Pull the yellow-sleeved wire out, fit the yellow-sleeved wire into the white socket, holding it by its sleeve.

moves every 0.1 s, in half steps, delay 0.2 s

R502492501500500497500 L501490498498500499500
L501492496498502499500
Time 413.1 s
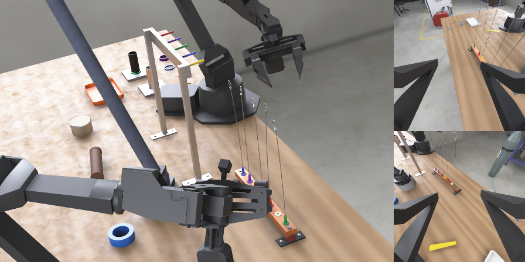C531 R502662466540549578592482464066 L533673586513540409401502487066

L500494493500504497500
L499500484502510497500
L497506475505516496500
L494510465510526497500
L490516457511532496500
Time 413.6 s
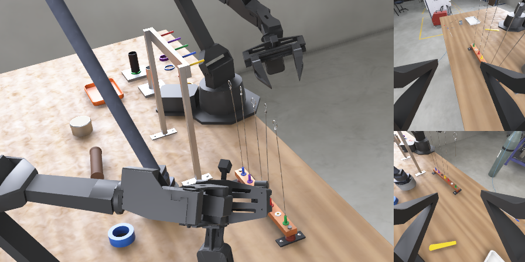C531 R502662466539549578592482465066 L532674586512541409401502488066

L489522452512538497500
L490526447512540497500
L490526447512542497500
L490526447511544496500
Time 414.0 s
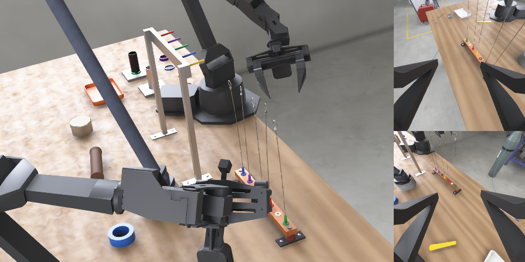C531 R502662466539549578592482465066 L531679580497547412400503505066

L487528448509544494500
L487532448509546494500
L485532446508546496500
L487532445508546496500
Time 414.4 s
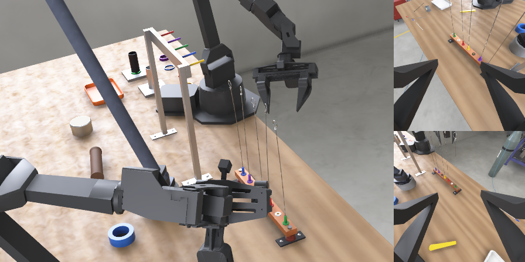C531 R502662466539549578592482465066 L529684573480554418403503525066

L485532446508544496500
L485534446508544496460
L483534450505546496500
L483534450505546496500
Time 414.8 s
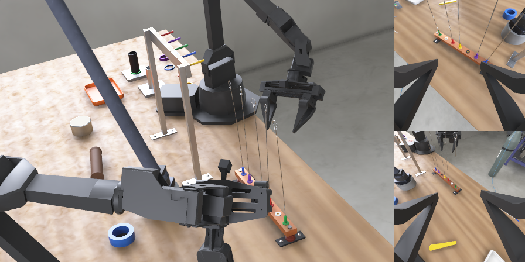C531 R502662466539549578592482465066 L526692564459559431414501552066

L485532454505544496500
L485528456505540496500
L487522460504536498500
L489518464502532497500
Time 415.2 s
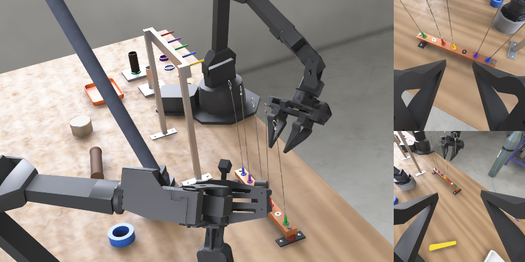C531 R502662466539549578592482465066 L523699557446562444428499569041

L490514470502528497500
L492508474500522497500
L494504481500518497500
L498498483498512499500
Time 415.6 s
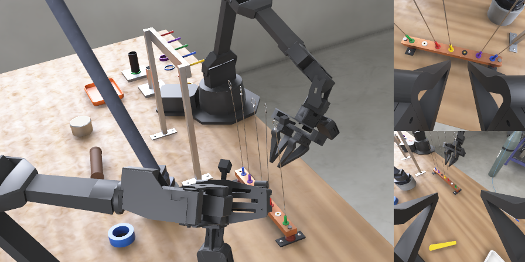C531 R502662466539549578592482465066 L521705551436565460444496583026

L500494487498508499500
L500490490497506498500
hold
L500488493
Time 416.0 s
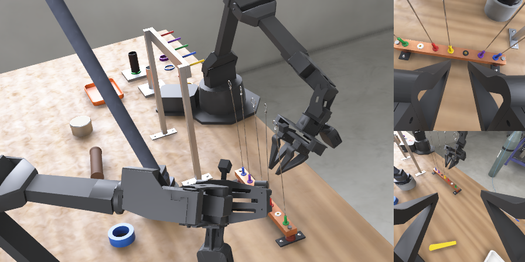C531 R502662466539549578592482465066 L520708549433565466451495587026

hold
hold
L502488491
L498492483496500499500
L492496471
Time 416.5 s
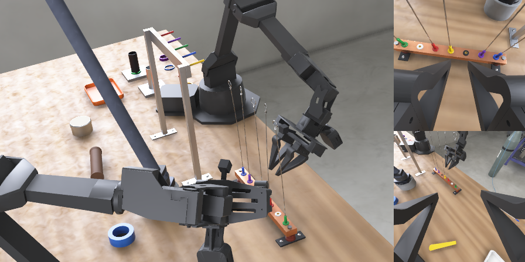C531 R502662466539549578592482465066 L520708549433566466452495587026

L481504458494498501500
L474510448
L469514449494500501500
L469514454494500501500
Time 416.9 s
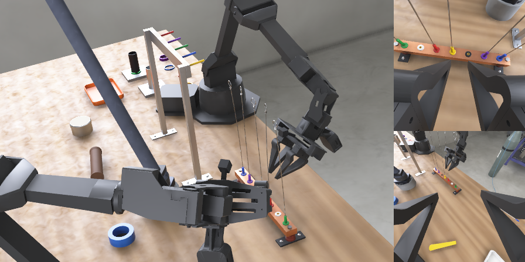C531 R502662466539549578592482465066 L519709547432566466452495587026

L475508463493502502500
L482502471492500501494
L490494477
L496490482
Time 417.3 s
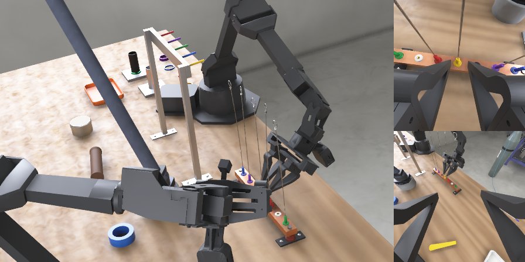C531 R502662466539549578592482465066 L514713542431565466452495588026

hold
hold
L503486490496500499480
hold
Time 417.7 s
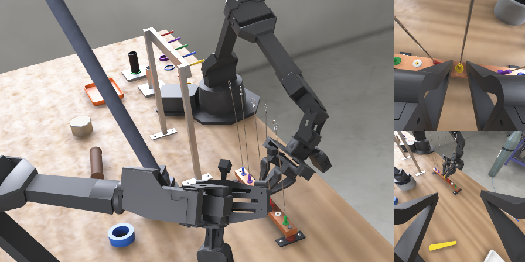C531 R502662466539549578592482465066 L512715539431564466452495588020

hold
hold
hold
hold
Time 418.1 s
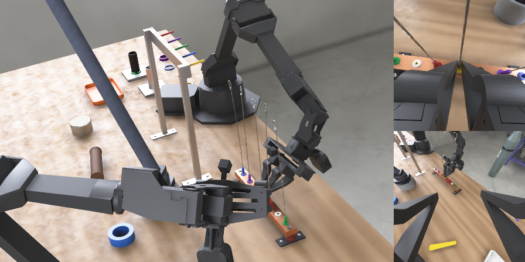C531 R502662466539549578592482465066 L512715539431563466452495588005

hold
L502470491492500497500
L502454494
L502446494491500496500
L502438494
L502432494491502496500
L501430496492502497500
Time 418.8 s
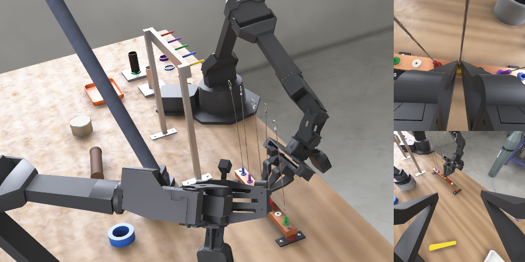C531 R502662466539549577592482465066 L512715539431564466452495588004

L502430497
L502438497
L502448494
L503452492
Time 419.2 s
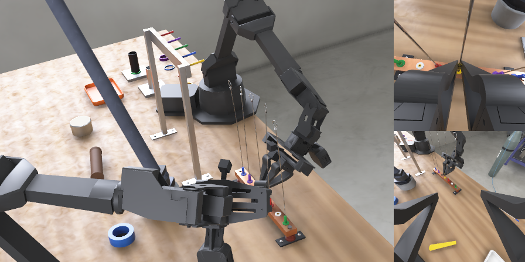C531 R502662466539549577592482465066 L511711540430564467453494588004

hold
hold
hold
L517470498492500497500
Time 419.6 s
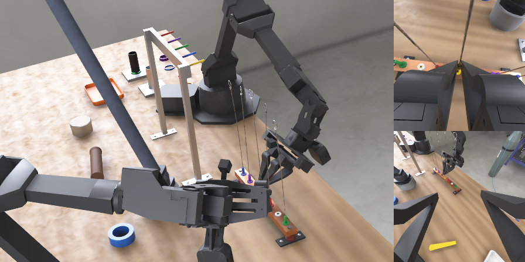C531 R502662466539549577592482465066 L511710540430564467453494588004

L534478505494500498500
L558478509
L576478505
L578478484
L563476457496500499500
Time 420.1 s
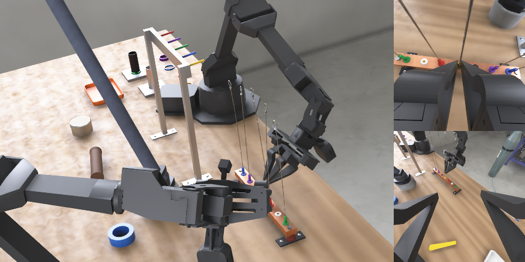C531 R502662466539549577592482465066 L516709541430563467453495588004

L530476435494502501500
L498478426494506501500
L471488433494504501500
L454496445
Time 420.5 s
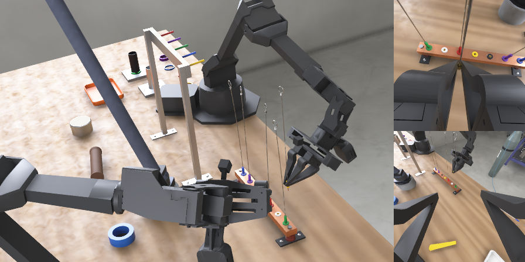C531 R502662466539549577592482465066 L526708536430563466452495588004

L459496454
L476492459
L491488468494498498500
hold
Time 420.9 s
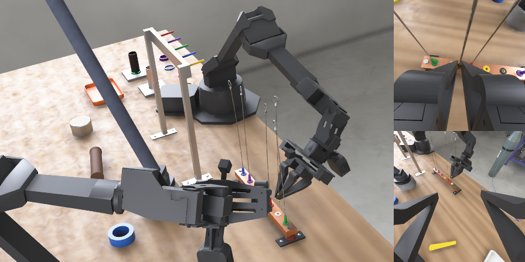C531 R502662466540549577592482465066 L519710528429562468454494589004

hold
hold
hold
hold
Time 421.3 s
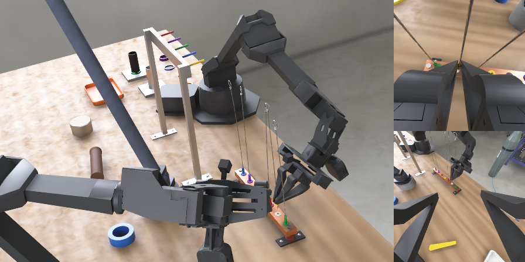C531 R502662466540549577592482465066 L518710526429563467454495589004

hold
hold
L502486487
L502490484
L502494481
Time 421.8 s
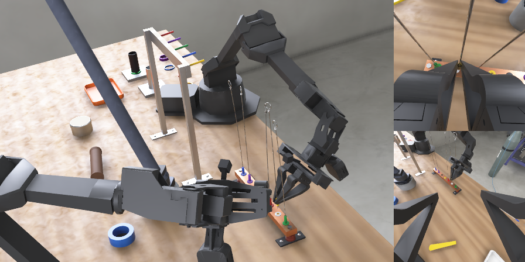C531 R502662466540549577592482465066 L518710526429563467454495589004

L500494483
L498494486496500499500
L496492489
L494490491497500500500
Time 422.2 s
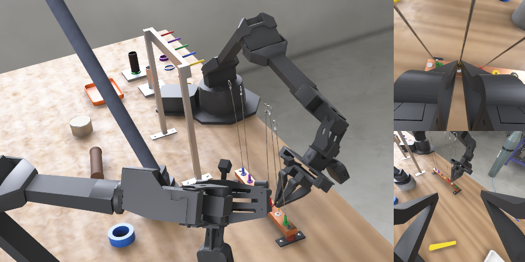C531 R502662466540549577592482465066 L519712525429563467454495589004

L492490491497502500500
L489490492
L486490492
hold
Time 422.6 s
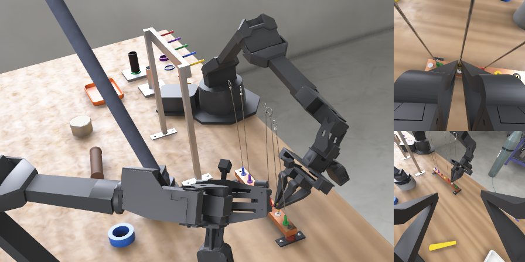C531 R502662466540549577592482465066 L519712524429562467454495588004

hold
L496476495494502498500
L506464495492500497500
L511460496491498496500
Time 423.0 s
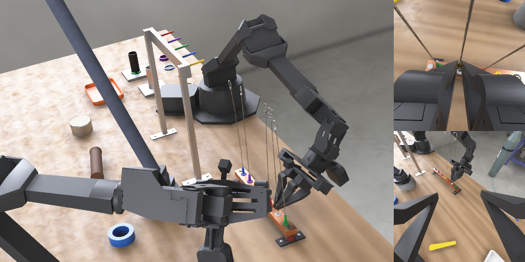C531 R502662466540549577592482465066 L518712524429562467454495589004

L509462494
L506474495494498498500
L502488494497500498500
L496490495
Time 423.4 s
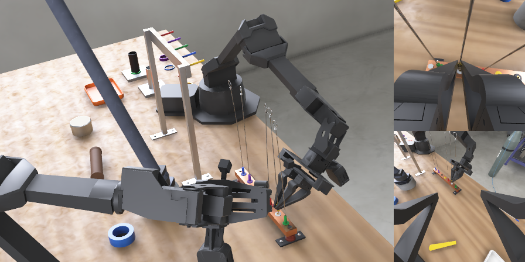C531 R502662466540549577592482465066 L519712524429562466454495588004

L495490494498502499500
L490490493
L488490493
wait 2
L494484495496502499500
L498480496
L501476496494500498500
L502472497
L503472500
hold
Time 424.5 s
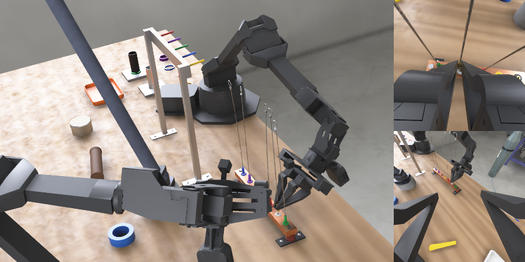C531 R502662466540549577592482465066 L519712524429562467454495589004

L502474501
L500476503497500498500
L500476503
L500478503
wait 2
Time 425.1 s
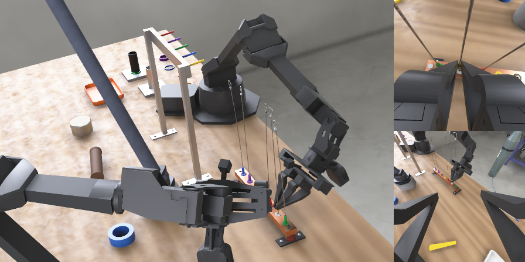C531 R502662466540549577592482465066 L519712524429562466454495589004

L502476501497500498500
hold
L502478501
L502486501
L502496501498500499500
L500504503
L500508503501500498500
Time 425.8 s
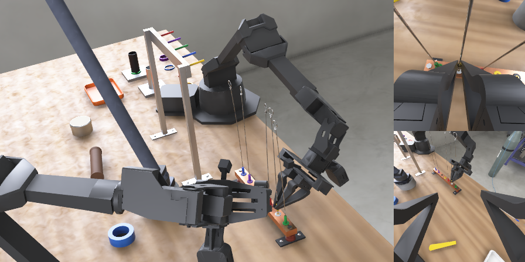C531 R502662466540549577592482465066 L518713524429562467454495589004

L499514504503500500500
L501520506504500501500
L500526507
L500532507506500502500
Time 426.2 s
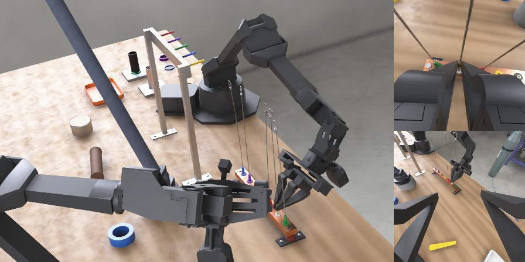C531 R502662466540549577592482465066 L518713524429562466454495589004

L498532509
L498528506
L500500503502500497500
L502476497496500495500
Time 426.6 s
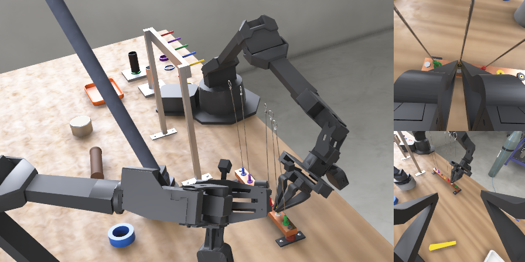C531 R502662466540549577592482465066 L518715524428561466454495588004

L504466495495500494500
L504458495
hold
L504456495492500494500
hold
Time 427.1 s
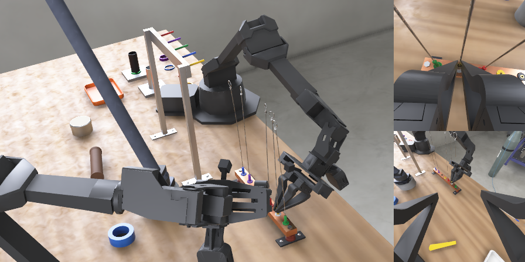C531 R502662466540549577592482465066 L518715524428561466453495588004

hold
L504456495491500496515
hold
hold
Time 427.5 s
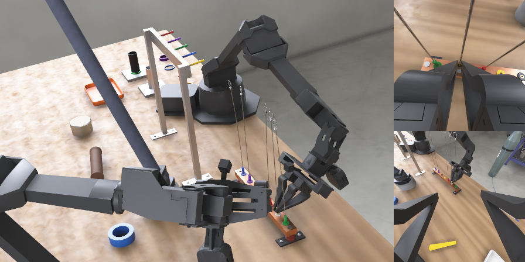C531 R502662466540549577592482465066 L518715524429561466454495588004

hold
L508456496491500496505
L519450502
L534442511
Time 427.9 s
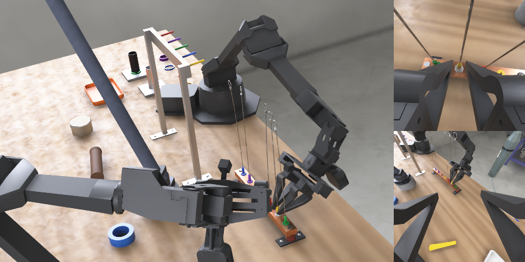C531 R502662466540549577592482465066 L518715524429561466454495588024

L547426528
L555412544491500496500
L546402552
L532406554492500497540
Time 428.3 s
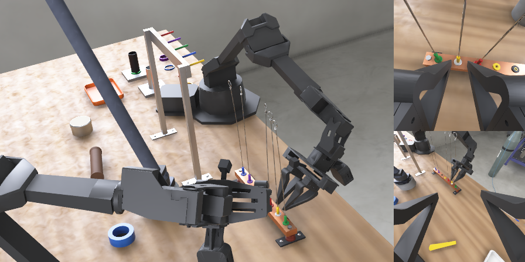C531 R502662466540549577592482465066 L522712527429561466454495589024

L512414544492502497540
L500424533492502497540
L494438521494502495533
L496450512
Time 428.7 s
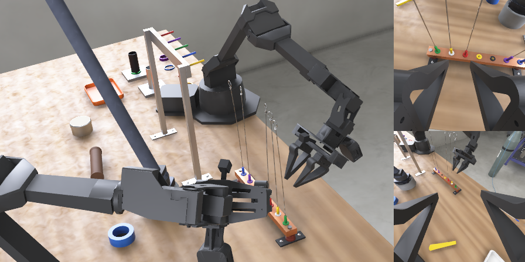C531 R502662466540549577592482465066 L528704535429561466454495589038

L500458507
hold
hold
hold
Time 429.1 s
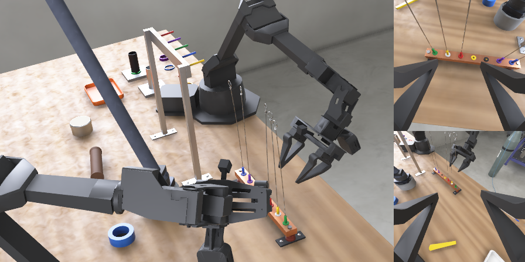C531 R502662466540549577592482465066 L527701537429561466454495589066

hold
hold
hold
hold
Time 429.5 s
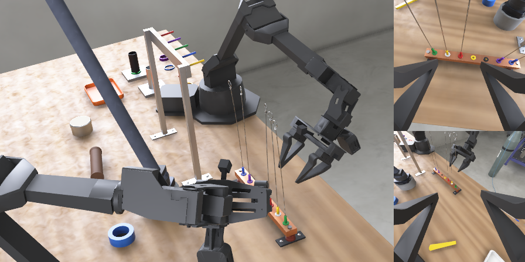C531 R502662466540549577592482465066 L527701537429561466454495589066

hold
hold
hold
